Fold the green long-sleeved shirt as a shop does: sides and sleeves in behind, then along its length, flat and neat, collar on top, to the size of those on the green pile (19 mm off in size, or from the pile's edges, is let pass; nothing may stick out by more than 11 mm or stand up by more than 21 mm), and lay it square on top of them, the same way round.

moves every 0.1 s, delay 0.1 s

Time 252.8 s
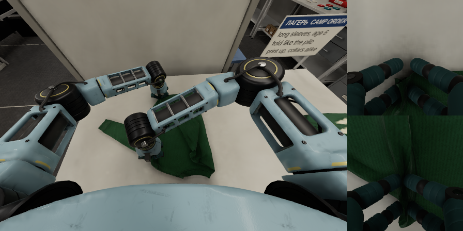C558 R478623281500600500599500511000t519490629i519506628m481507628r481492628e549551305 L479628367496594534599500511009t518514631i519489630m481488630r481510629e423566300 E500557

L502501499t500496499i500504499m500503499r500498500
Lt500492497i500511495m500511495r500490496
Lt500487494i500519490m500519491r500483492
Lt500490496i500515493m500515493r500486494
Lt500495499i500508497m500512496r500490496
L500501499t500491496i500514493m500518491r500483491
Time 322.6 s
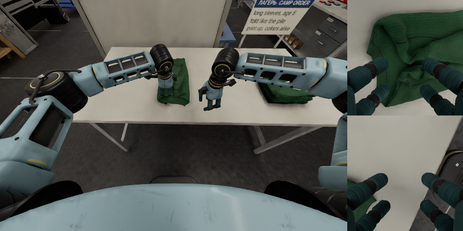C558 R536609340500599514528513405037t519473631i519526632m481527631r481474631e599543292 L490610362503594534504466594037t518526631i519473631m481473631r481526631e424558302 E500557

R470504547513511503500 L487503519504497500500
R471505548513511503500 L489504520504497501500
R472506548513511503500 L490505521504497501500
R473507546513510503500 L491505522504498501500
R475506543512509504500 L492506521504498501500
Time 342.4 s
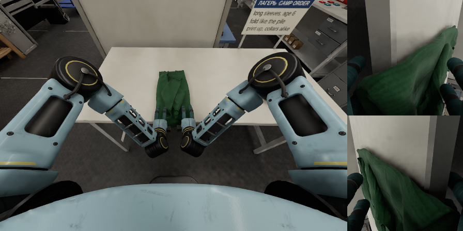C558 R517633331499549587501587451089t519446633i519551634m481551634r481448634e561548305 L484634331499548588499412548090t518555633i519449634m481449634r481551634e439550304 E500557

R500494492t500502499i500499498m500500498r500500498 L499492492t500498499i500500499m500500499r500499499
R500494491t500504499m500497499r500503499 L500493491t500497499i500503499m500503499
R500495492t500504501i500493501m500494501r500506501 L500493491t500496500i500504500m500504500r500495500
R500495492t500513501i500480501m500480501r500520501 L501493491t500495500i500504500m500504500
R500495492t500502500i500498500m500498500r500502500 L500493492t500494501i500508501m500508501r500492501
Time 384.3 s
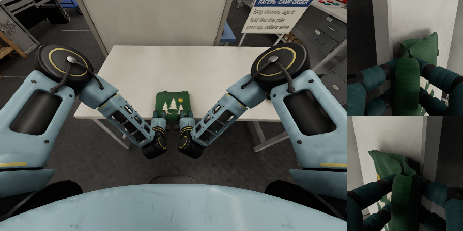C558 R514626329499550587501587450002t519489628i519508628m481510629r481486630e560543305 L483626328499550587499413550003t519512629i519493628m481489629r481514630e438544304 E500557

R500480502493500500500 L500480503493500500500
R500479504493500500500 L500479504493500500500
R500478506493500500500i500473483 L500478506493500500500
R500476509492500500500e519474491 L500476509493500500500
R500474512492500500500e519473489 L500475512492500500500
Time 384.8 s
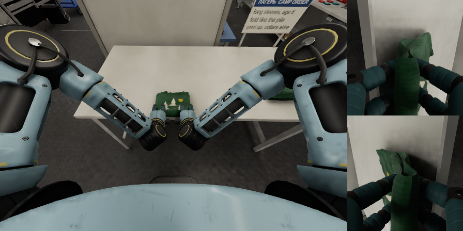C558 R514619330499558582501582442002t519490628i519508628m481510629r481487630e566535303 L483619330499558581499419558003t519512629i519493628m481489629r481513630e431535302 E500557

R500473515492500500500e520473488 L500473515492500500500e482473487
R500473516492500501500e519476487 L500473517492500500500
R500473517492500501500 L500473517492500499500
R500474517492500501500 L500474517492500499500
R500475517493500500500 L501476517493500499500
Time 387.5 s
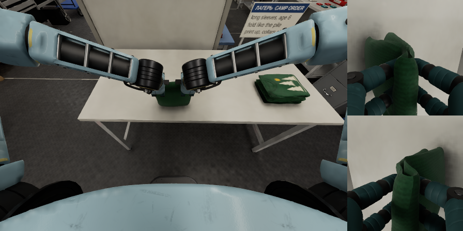C558 R514594349499576564501564424002t519490628i519508628m481511629r481487630e580518293 L483594348499577564499436577003t519512628i519492628m481489629r481513630e419519291 E500557

R500471499e500473501 L500471499e500472500
R500471499e500472501 L500471499e500472501
R500471498e499472501 L500471498e500472501
R500475498e498473502 L500475498e501473502
R500483498e498480503 L500482498e502480503
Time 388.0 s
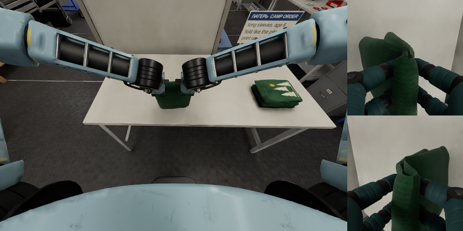C558 R514594349499576564501564424002t519490628i519508628m481511629r481487630e580518293 L483594348499577564499436577003t519512628i519492628m481489629r481513630e418518291 E500557

R500491499 Le502488502
hold
hold
hold
hold
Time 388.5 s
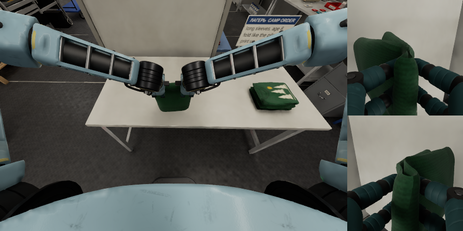C558 R514596349499577564501564423002t519490628i519508628m481511629r481487630e579518293 L483595348499577564499436577003t519512628i519492628m481489629r481513630e419518292 E500557

L500499499
hold
hold
hold
hold
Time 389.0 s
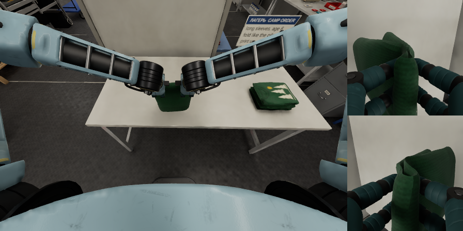C558 R514595349499577564501564423002t519490628i519508628m481511629r481487630e579518293 L483595348499577564499436577003t519512628i519492628m481489629r481513630e419518292 E500557

hold
hold
hold
hold
hold
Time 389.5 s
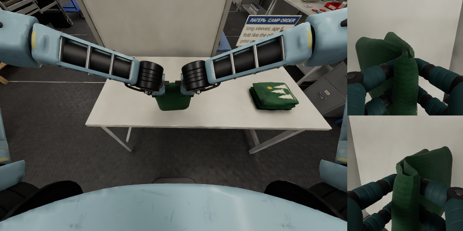C558 R514595349499576564501564424002t519490628i519508628m481511629r481487630e579518293 L483595348499577564499436577003t519512628i519492628m481489629r481513630e419518292 E500557

hold
hold
hold
hold
hold
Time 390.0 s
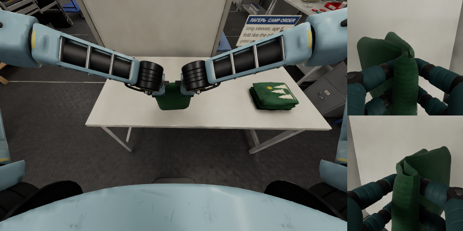C558 R514595349499577564501564424002t519490628i519508628m481511629r481487630e579518293 L483595348499577564499436577003t519512628i519492628m481489629r481513630e419518292 E500557

hold
hold
hold
hold
hold
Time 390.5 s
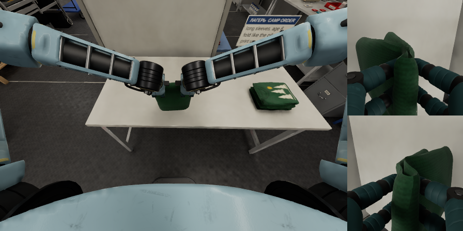C558 R514595349499576564501564424002t519490628i519508628m481511629r481487630e579518293 L483595348499577564499436577003t519512628i519492628m481489629r481513630e419518292 E500557

hold
hold
hold
hold
hold
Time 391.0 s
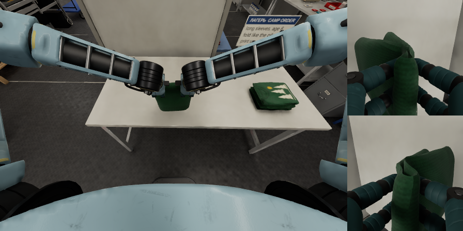C558 R514595349499576564501564424002t519490628i519508628m481511629r481487630e579518293 L483595348499577564499436577003t519512628i519492628m481489629r481513630e419518292 E500557

hold
hold
hold
hold
hold
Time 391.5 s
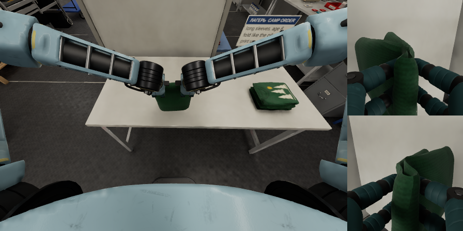C558 R514595349499577564501564424002t519490628i519508628m481511629r481487630e579518293 L483595348499577564499436577003t519512628i519492628m481489629r481513630e419518292 E500557

R497499500500497500500 L497499498500498500500
R494499502500495500500 L494499497500495500500
R489499505500491500500 L489499495500491500500
R484499507500488500500 L486499494500488500500
R480499509500485500500 L482500493500485500500
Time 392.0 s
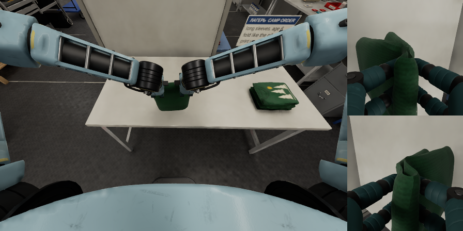C558 R512595350496577564505564424002t519490628i519508628m481511629r481487630e579518293 L481595348496577564495436576003t519512628i519492628m481489629r481513630e419518292 E500557

R477499510500483500500 L480500493500483500500
R476498510501482501500 L479500492501482500500
R475498510501481501500e494504504 L480499491501481500500
R475498509502481501500 L480499491501481501500
R474499509501481500500 L480499490501481501500
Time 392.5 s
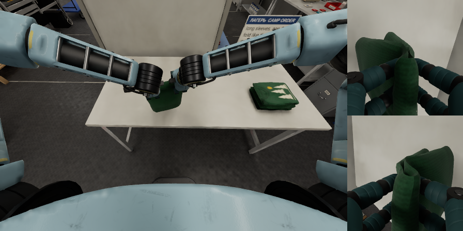C558 R503595354481576562522564427002t519490628i519508628m481511629r481487630e578520295 L473595345482576562478435573003t519512628i519492628m481489629r481513630e418517291 E500557

R473499509501480500500 L480500490501480501500e505498501
R470499508501480501500 L480500490500480500500e505498501
R469499508501479501500r500534479 L480499490500479500500
R469499508501479501500 L480499490500479500500
R468499508501479501500 L481499489501479501500
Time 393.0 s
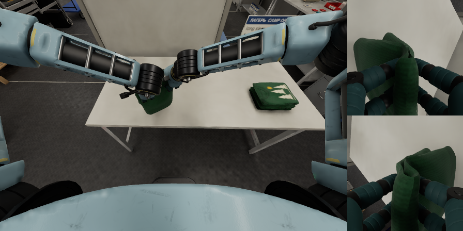C558 R491595358465576555540565436002t519490628i519508628m481511629r481487630e574522297 L465596341466576555460435564003t519512628i519492628m481489629r481513630e420517291 E500557

R468499508501479501500 L481499490501479501500
R467499507501479501500 L482499490501479501500
R467499507501479501500 L482499491500478500500
R467499507501479501500 L483500492500479500500
R468499507501480501500 L484499494500480500500
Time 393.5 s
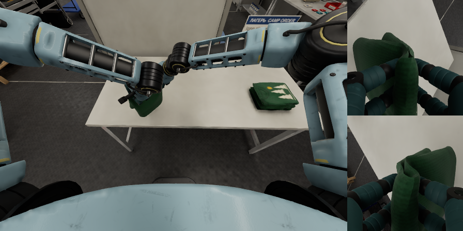C558 R478595361451575544556566450002t519490628i519508628m481511629r481487630e569528301 L457596338451575544444434550003t519512628i519492628m481489629r481513630e421517292 E500557

R468499507501481500500 L485499496501481501500
R468499507501481500500 L485499497501481501500
R468499506501481500500 L485499499501481501500
R469499507501481501500 L486500499500481500500
R471499506501482501500 L487500499500482500500
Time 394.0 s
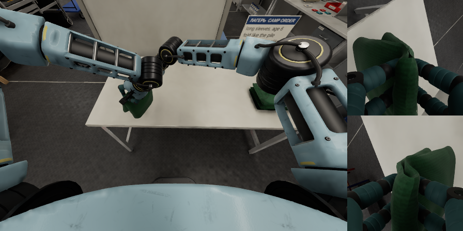C558 R465595364442575530567566466002t519490628i519508628m481511629r481487630e561540304 L451596336441575530433434534003t518511628i519492628m481489629r481512630e421519293 E500557

R473500506501483501500 L488499499501483501500
R477500505501486501500 L490499499501486501500m500532480
R482500503501489501500 L493499499501489501500
R489499501501493501500 L496499499
L498499499500496500500
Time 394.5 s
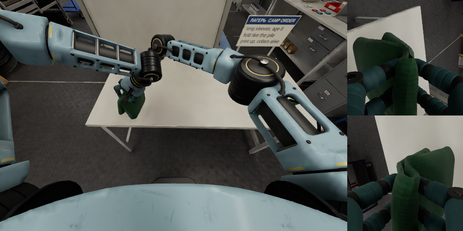C558 R455595366436575518572566480002t519490628i519508628m481511629r481487630e548549304 L447596336436574518428433520003t518511628i519493628m481489629r481512630e422520294 E500557

hold
hold
hold
hold
hold
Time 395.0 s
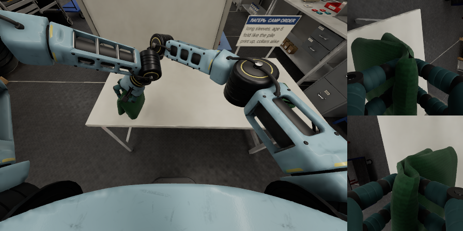C558 R454595366435574517572567481002t519490628i519508628m481511629r481487630e545550303 L446596336435575517428433519003t518511628i519493628m481489629r481512630e421521294 E500557

hold
R502499497 L502499498
hold
hold
hold
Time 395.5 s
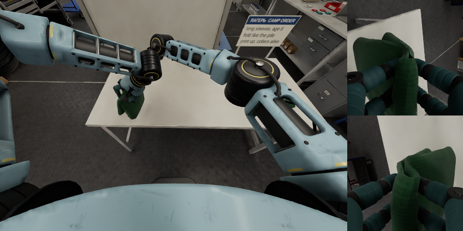C558 R454595366435574517572567481002t519490628i519508628m481511629r481487630e546550303 L446596336435575517428433519003t518511628i519493628m481489629r481512630e422521294 E500557

hold
hold
B500499500
B501495501
B502489502
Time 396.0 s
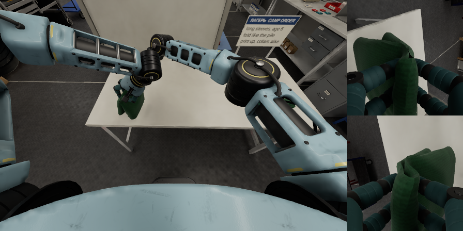C558 R454595366436575517572567481002t519490628i519508628m481511629r481487630e546550303 L447596336435575517428433519003t518511628i519493628m481489629r481512630e422521294 E500557

B502483503
B503476504
R504498498 B504470506
B505464507
B506459508
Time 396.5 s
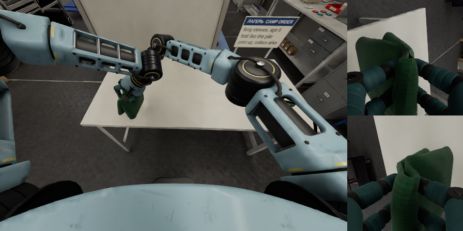C558 R455595366435574517572567481002t519490628i519508628m481511629r481487630e545550303 L447596336435575517428433519003t518511628i519493628m481489629r481512630e421521294 E500557

B507454508
B507449510
B508444510
B508440511
B509437512
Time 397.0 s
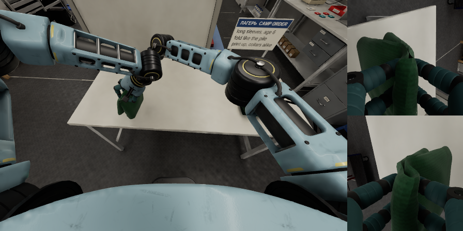C558 R455595366436575517572567481002t519490628i519508628m481511629r481487630e544550303 L447596336436575517428433519003t518511628i519493628m481489629r481512630e420521294 E500557

B510433513
B510430513
B510428513
B511426514
B512424514
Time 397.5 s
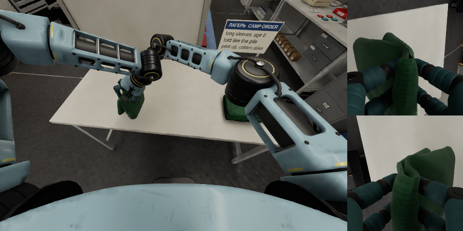C558 R454595366435574517572567481002t519490628i519508628m481511629r481487630e543550303 L447596336435575517428433519003t518511628i519493628m481489629r481512630e418521294 E500557

B511424514
B511424514
B511424515
B511424515
B511426514
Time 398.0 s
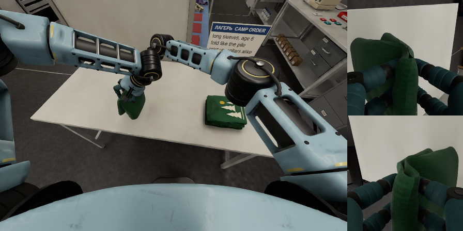C558 R454595366435574517572567481002t519490628i519508628m481511629r481487630e542550303 L446596336435574517428433519003t518511628i519493628m481489629r481512630e418521294 E500557

B511428513
L500499499 B510430513
B509433512
B509437512
B509440511
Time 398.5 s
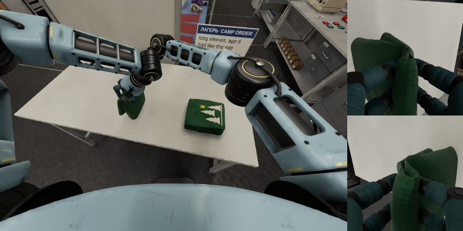C558 R454595366435574517572567481002t519490628i519508628m481511629r481487630e542550303 L446596336435574517428433519003t518511628i519493628m481489629r481512630e418521294 E500557

B508444511
B507449510
B506454509
B506459507
B505464506
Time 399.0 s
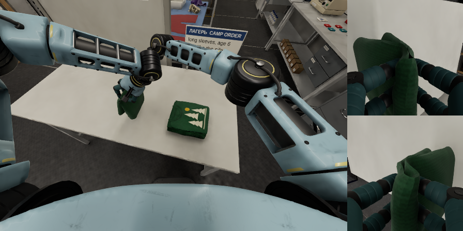C558 R454595366435574517572567481002t519490628i519508628m481511629r481487630e543550303 L446596336435574517428433519003t518511628i519493628m481489629r481512630e419521294 E500557

B504470505
B503476505
B503483504
B502489502
hold
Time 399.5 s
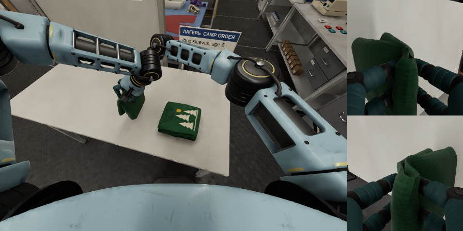C558 R454595366435574517572567481001t519490628i519508628m481511629r481487630e544550303 L446595336435574517428433519003t518511628i519493628m481489629r481512630e420521294 E500557

hold
hold
hold
hold
hold
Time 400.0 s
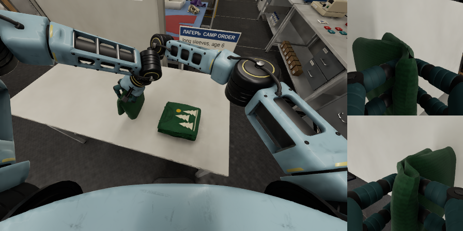C558 R454595366436575517572567481001t519490628i519508628m481511629r481487630e546550304 L446596336435575517428433519003t518511628i519493628m481489629r481512630e422521294 E500557

hold
hold
hold
hold
hold
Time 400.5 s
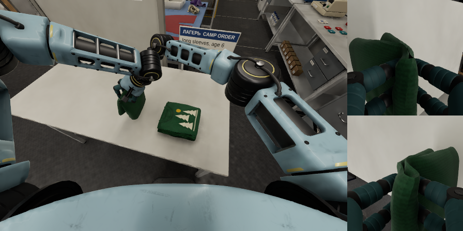C558 R454595366435574517572567481001t519490628i519508628m481511629r481487630e546550303 L446596336435575517428433519003t518511628i519493628m481489629r481512630e422521294 E500557

hold
hold
hold
hold
hold
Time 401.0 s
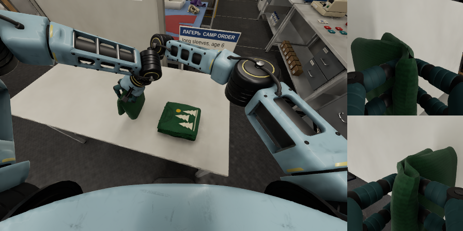C558 R454595366435574517572567481001t519490628i519508628m481510629r481487630e546550303 L446596336435575517428433519003t518511628i519493628m481489629r481512630e422521294 E500557

hold
hold
hold
hold
hold
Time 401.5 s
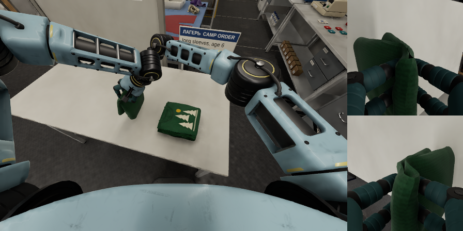C558 R454595366435574517572567481001t519490628i519508628m481510629r481487630e546550303 L446596336435575517428433519003t518511628i519493628m481489629r481512630e422521294 E500557

hold
hold
hold
hold
hold
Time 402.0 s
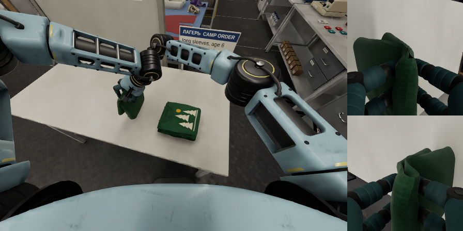C558 R454595366435574517572567481002t519490628i519508628m481510629r481487630e546550303 L446596336435575517428433519003t518511628i519493628m481489629r481512630e422521294 E500557

hold
hold
hold
hold
hold
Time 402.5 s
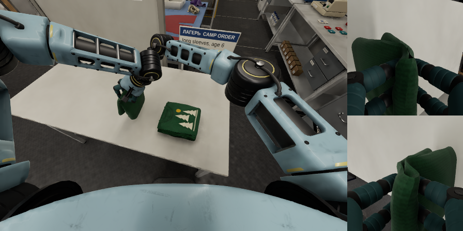C558 R454595366435574517572567481002t519490628i519508628m481510629r481487630e546550303 L446596336435575517428433519003t518511628i519493628m481489629r481512630e422521294 E500557

hold
hold
hold
hold
hold
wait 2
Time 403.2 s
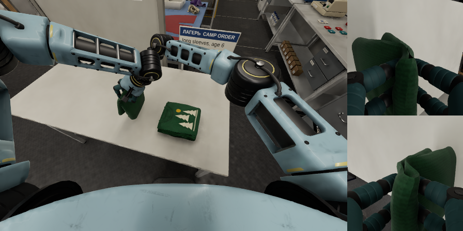C558 R454595366435574517572567481002t519490628i519508628m481510629r481487630e546550303 L446596336435575517428433519003t518511628i519493628m481489629r481512630e422521294 E500557

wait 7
B498495500
B495482500
B491466500
B488454500
B485447500
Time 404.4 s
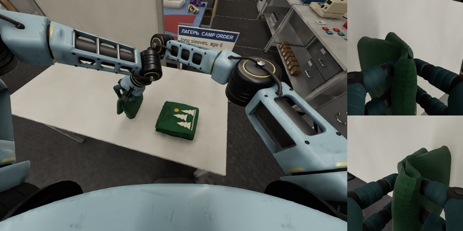C558 R455596365436575517573566481002t519490628i519508628m481511629r481487630e550550303 L448596336436575517427434519003t518511628i519493628m481489629r481512630e425521293 E500557

B485446500
B487452500
B490464500
B494480500
hold
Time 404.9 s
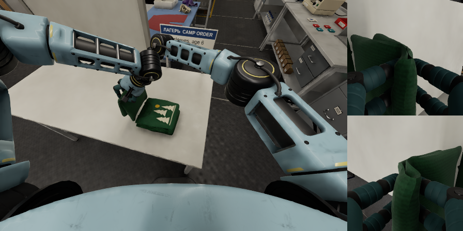C558 R454595366435574517572567481002t519490628i519508628m481510629r481487630e544550304 L446595336435574517428433519003t518511628i519493628m481489629r481512630e419521295 E500557

hold
hold
hold
hold
hold
